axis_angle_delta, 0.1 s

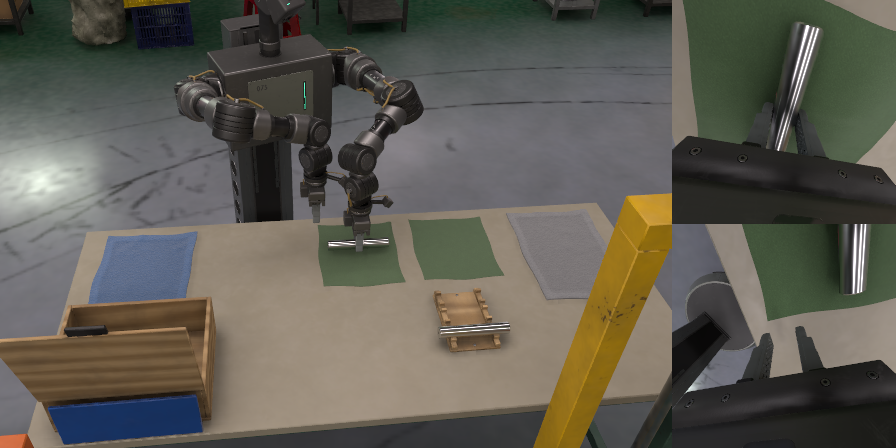R 443 -25 62, 0 0 -100, 94 -34 0, 31. L 573 53 23, 0 0 -100, 94 -34 0, 29. Base. Camera 1833 -647 1259, -70 35 -63, 43 90 1

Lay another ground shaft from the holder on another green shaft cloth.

right position: -0.1 0.0 0.0
left position: 0.0 0.0 0.1; rotation: 0.60 0.39 -0.70 0.7; gripper: 0.0
base: 0.0 0.0 0.0
